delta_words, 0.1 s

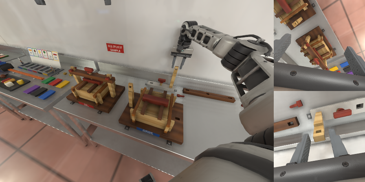R 260 292 564, 0 100 0, -94 0 33, 39. L -119 -14 260, 0 100 0, -91 0 -42, 110. Base. Head -25 42. Camera 490, 0 67 74, 100 0 0

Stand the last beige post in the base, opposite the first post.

R right 1 down 32 tipaway 0 L right 0 B500500500
